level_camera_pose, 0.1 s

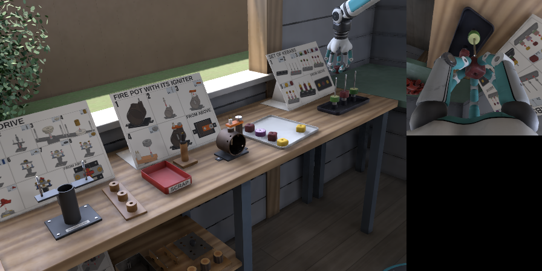R 599 454 1745, 5 98 20, -25 -18 95, 31, tips 0 -23 147, 23 -8 147, 15 20 146, -14 19 146, -22 -8 146. Base. Camera 665, -3 40 92, 100 7 0
R650614686505598520475482595031t500500500i500500500m500500500r500500500l500500500 B500500500

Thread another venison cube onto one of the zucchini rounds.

R650618686505598519474482595016t500511495i484504491m492487493r509491495l514501494
